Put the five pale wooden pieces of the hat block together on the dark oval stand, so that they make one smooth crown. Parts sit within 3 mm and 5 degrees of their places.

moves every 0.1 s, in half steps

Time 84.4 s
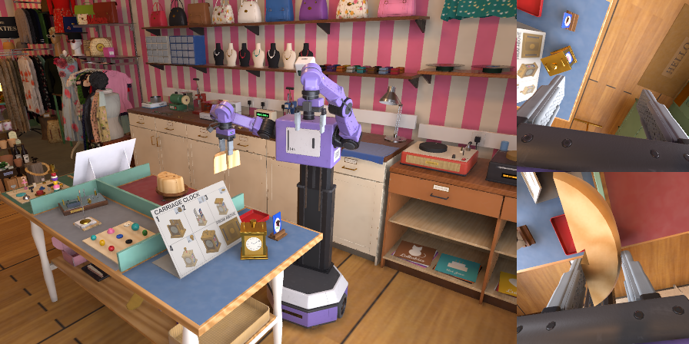C520 R457639708500600500427500569047e442602789 L550589621500600500588500452094e593575681

B504499430
B504499434
B503499439
B503499444
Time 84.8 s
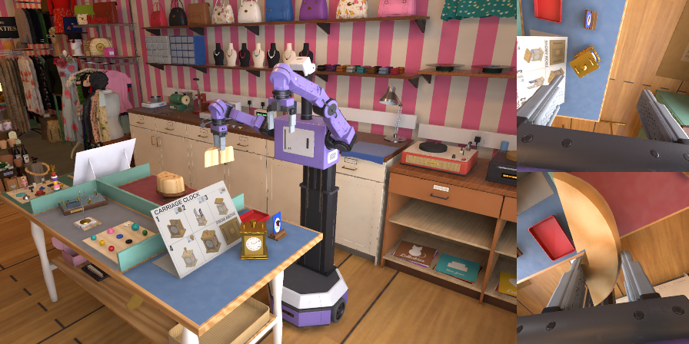C520 R445639732500600500443500582047e447602812 L519589627500600500576500435094e575575678

L504500500 B503499448
B503499453
R502498498 B502499459
B502499464
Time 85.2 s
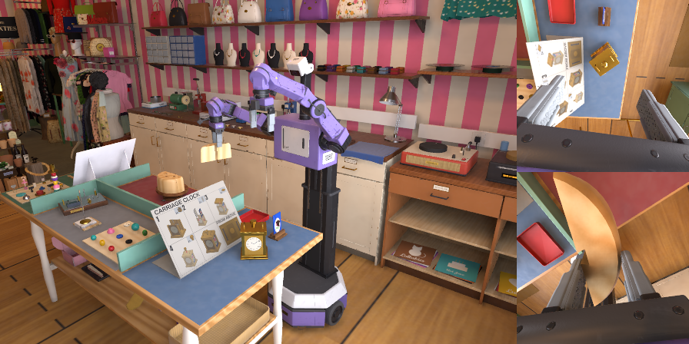C520 R441639748500600500454500589047e453602827 L500589634500600500567500426094e562575677

L504498500 B502499469
R502496498 B501499475
B501499481
L504500498 B500499487
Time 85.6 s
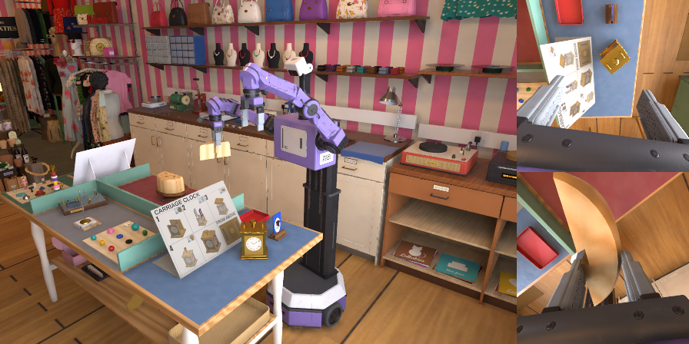C520 R439639756500600500460500592047e457602835 L491589639500600500562500422094e554575678

R502496498 B500499492
hold
hold
hold
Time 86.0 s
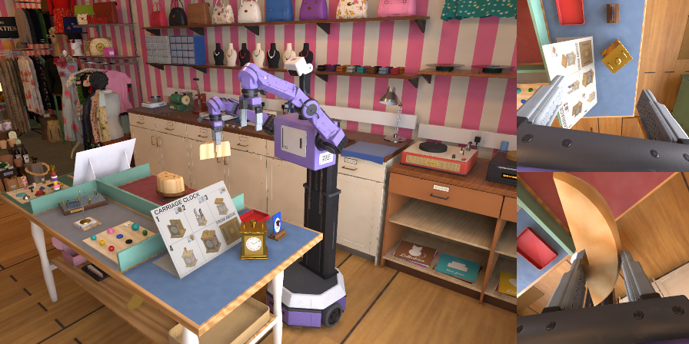C520 R439639757500600500461500592047e458602837 L490589639500600500562500421094e553575678

L502500500
hold
hold
R502498500
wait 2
R490502505500504500500 B500500500
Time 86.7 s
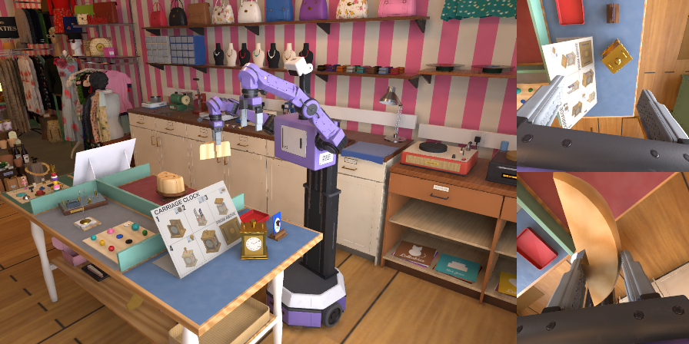C520 R440639757500600500461500592047e458602837 L491589639500600500562500421094e554574678

R477510510500512500500
R452522521500524500500
R431534531500536500500
R404548542500548500500
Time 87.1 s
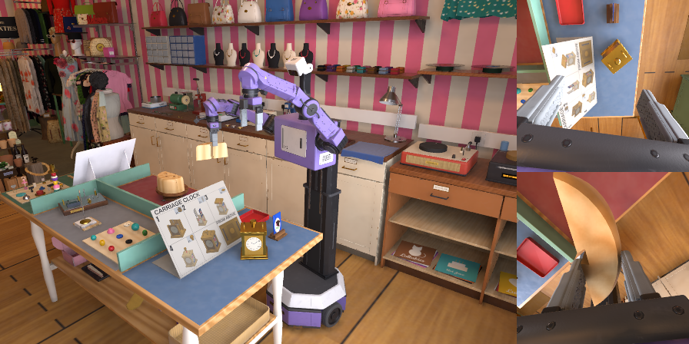C520 R434642759500600500471500596047e458604838 L491589639500600500562500421094e554574678

R386560549500558502500
R372566553500562502500
R369568557500566502500
R367568557498566502500
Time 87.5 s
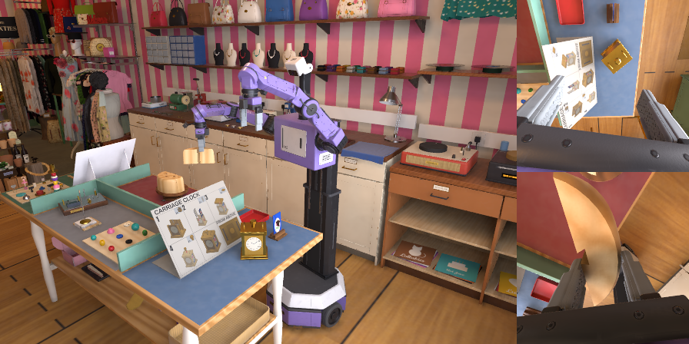C520 R414652767501600500504500600047e457608839 L490589640500600500562500421094e554574678

R369566557498566502500e484524481
R369568557500566502500
R371566557500564502500
R380560552500560502500
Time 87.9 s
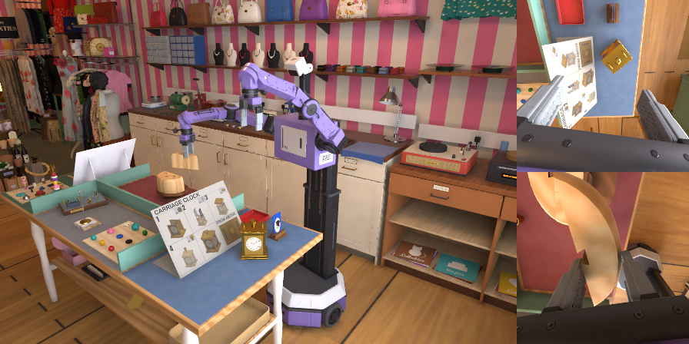C520 R393663777501600500540500592047e454611834 L491589640500600500562500421094e554574678

R396552544500552504500
R423536532500540504500
R448524521500528504500
R471510511
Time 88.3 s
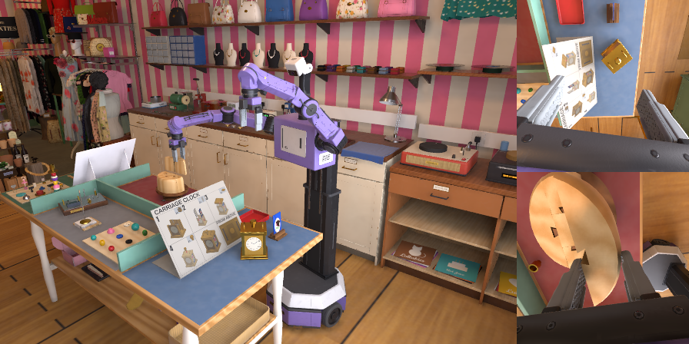C520 R378671783500600500562500579047e451613826 L490589639500600500562500421094e554574678

hold
hold
hold
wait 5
R502498498
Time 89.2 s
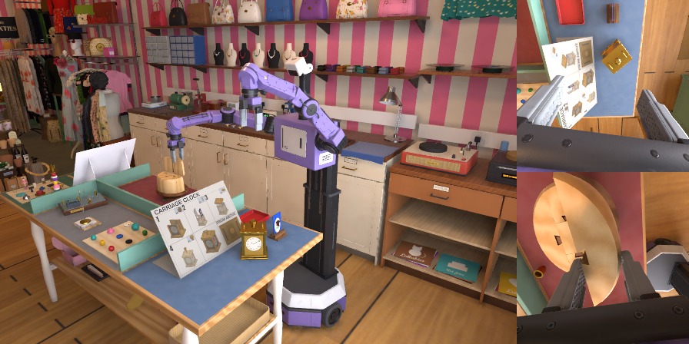C520 R376672784499600499564501577047e450613825 L490589640500600500562500421094e554574678

R502502498502502500500
R502504500
R502508500
R502508500
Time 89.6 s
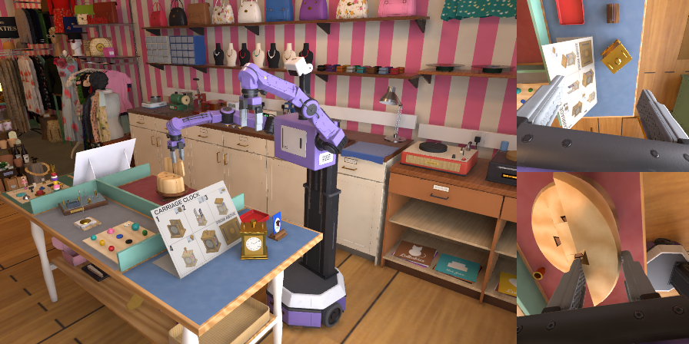C520 R377673783500600500564500577047e450613825 L490589639500600500562500421094e554574678

R500508500
R500508500
R500508498
R500506498
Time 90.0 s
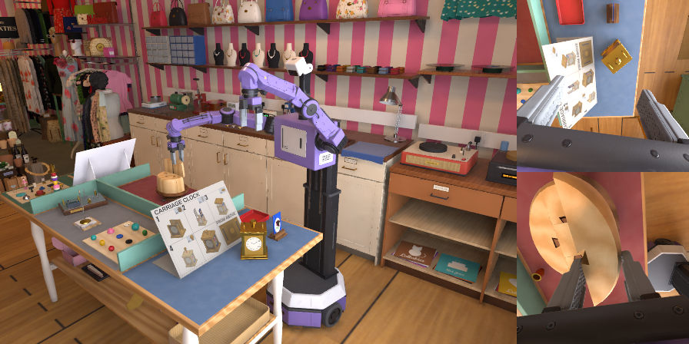C520 R376675783500600500564500577047e450614824 L490589640500600500562500421094e554574678

hold
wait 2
R502508500
R502522500
R502542500
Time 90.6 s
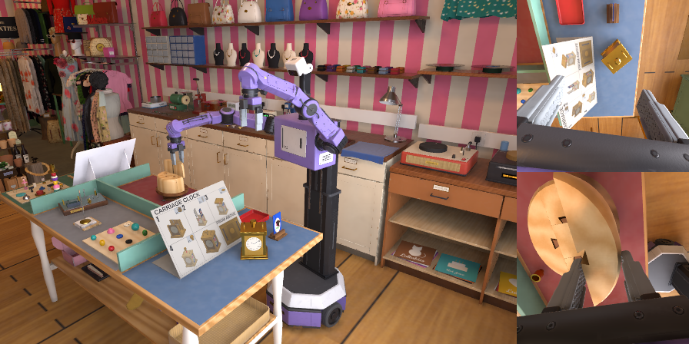C520 R376677783500600500564500577047e450614824 L491589640500600500562500421094e554574678

R500556500
R500564500
R500562500
R502550500
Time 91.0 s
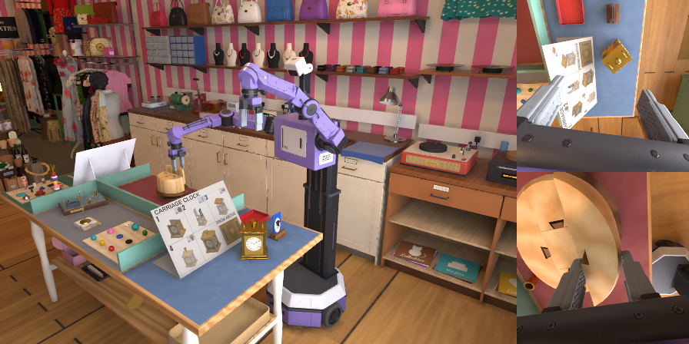C520 R376685783500600500564500577047e449617823 L490589640500600500562500421094e554574678

R502534500
R500516500
R500508500498498500518
hold
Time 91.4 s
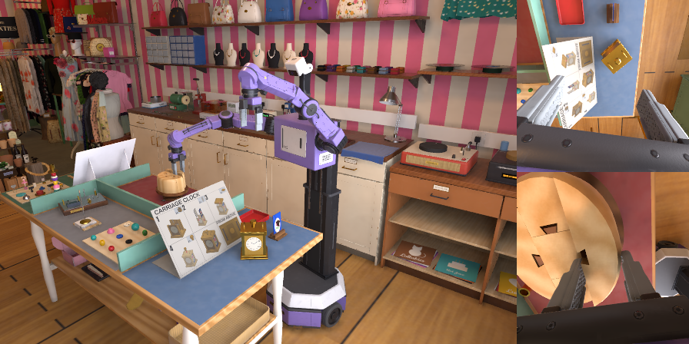C520 R376691783500600500564500577048e449619823 L491589640500600500562500421094e554574678

hold
hold
R500500500
hold
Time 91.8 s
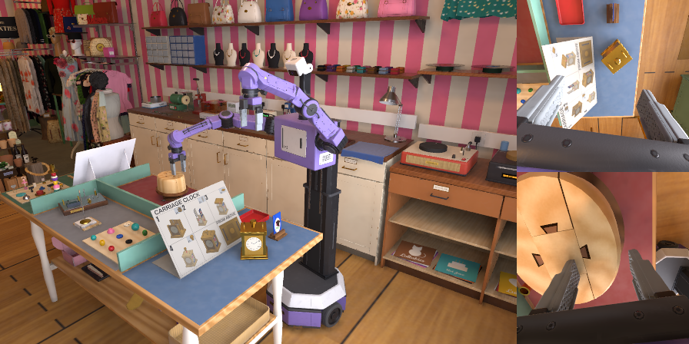C520 R376691783500600499564501577065e449619823 L491589639500600500562500421094e554574678

hold
R502488500
R506476497e503496510
R519454492e508486523
R537434484e511478533
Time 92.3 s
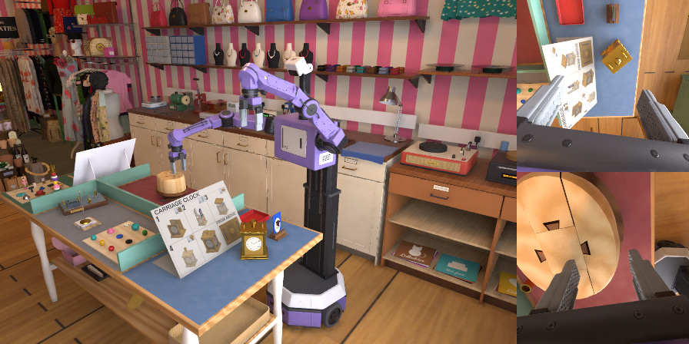C520 R377688783500600499564501577065e449618824 L491589639500600500562500421094e554574678

R562418474e519468546
R583408466e523466552
R601406460e525470554
R606410458e525472546
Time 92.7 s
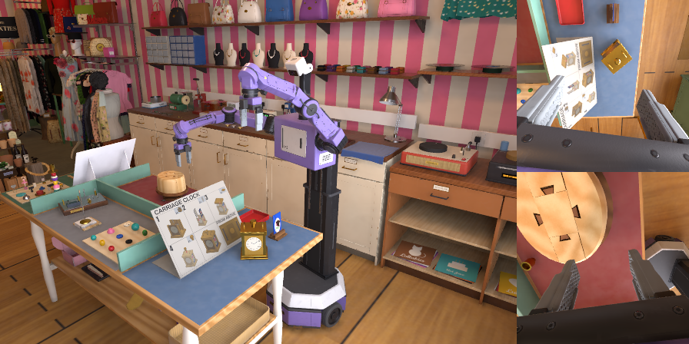C520 R388675778499600499564501577065e453613833 L491589640500600500562500421094e554574678

R601420460e519478534
R587432463e514484523
R566450474502500498500e509486513
R546466481
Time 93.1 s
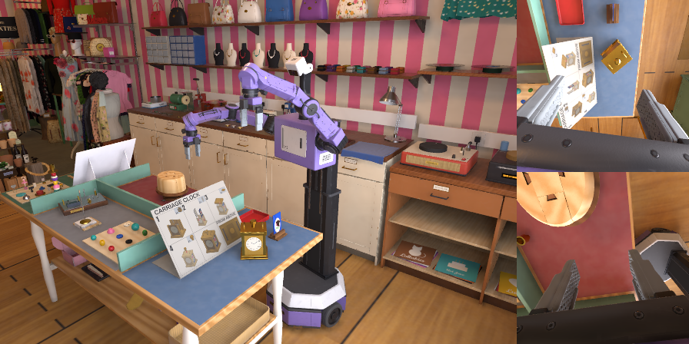C520 R403663772499600499564501577065e456610838 L491589640500600500562500421094e554574678

hold
R512492495
hold
hold
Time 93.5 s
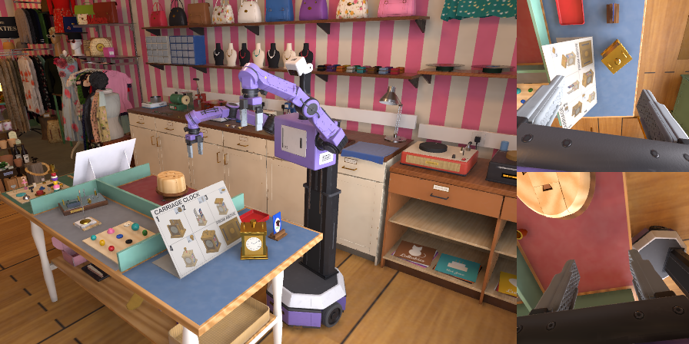C520 R406660771499600500564501577065e456609838 L491589639500600500562500421094e554574678

R502500500
hold
hold
hold
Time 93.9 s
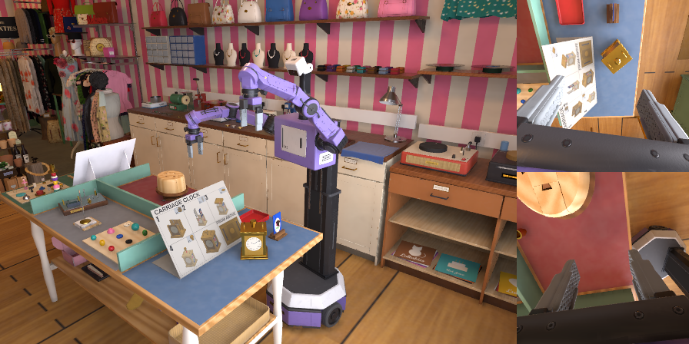C520 R406660771499600500564500577065e456609838 L491589639500600500562500421094e554574678

hold
hold
hold
hold
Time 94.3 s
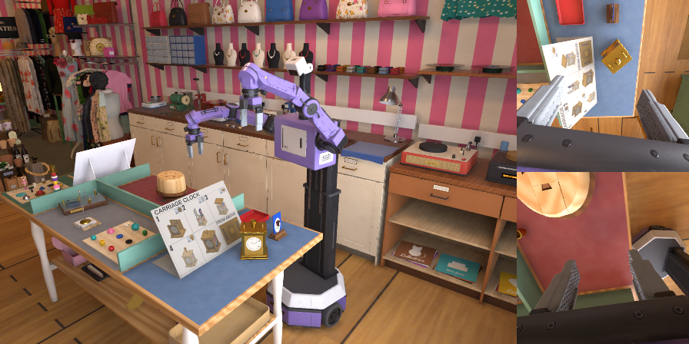C520 R406660771499600500564500577065e456609838 L491589639500600500562500421094e554574678

done
